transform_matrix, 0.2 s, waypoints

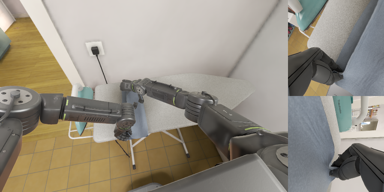R 684 -80 902, 64 -12 -76, 30 95 10, 0, tips 11 32 105, 16 41 105, 3 40 106, -11 40 103, -23 40 92. L 396 -28 904, -21 -38 -90, -43 -79 44, 0, tips 13 -32 105, 18 -43 106, 3 -38 106, -10 -38 102, -24 -40 92. Camera 127 -23 1533, 59 -18 -79, -29 -96 0
right matrix: -0.709 0.297 0.640 0.684 0.288 0.950 -0.123 -0.080 -0.644 0.097 -0.759 0.902; gripper: 0.000; thumb: 0.011 0.032 0.105; index: 0.016 0.041 0.105; middle: 0.003 0.040 0.106; ring: -0.011 0.040 0.103; little: -0.023 0.040 0.092
left matrix: 0.877 -0.431 -0.214 0.396 -0.481 -0.788 -0.383 -0.028 -0.004 0.439 -0.898 0.904; gripper: 0.000; thumb: 0.013 -0.032 0.105; index: 0.018 -0.043 0.106; middle: 0.003 -0.038 0.106; ring: -0.010 -0.038 0.102; little: -0.024 -0.040 0.092

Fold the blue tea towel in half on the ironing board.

right matrix: -0.708 0.298 0.640 0.685 0.288 0.950 -0.123 -0.080 -0.644 0.097 -0.758 0.901; thumb: 0.014 0.047 0.099; index: 0.017 0.035 0.102; middle: 0.004 0.037 0.104; ring: -0.011 0.041 0.103; little: -0.024 0.043 0.092
left matrix: 0.877 -0.434 -0.208 0.396 -0.481 -0.787 -0.385 -0.029 0.004 0.438 -0.899 0.906; thumb: 0.014 -0.044 0.100; index: 0.017 -0.035 0.103; middle: 0.004 -0.037 0.104; ring: -0.011 -0.041 0.102; little: -0.024 -0.042 0.092
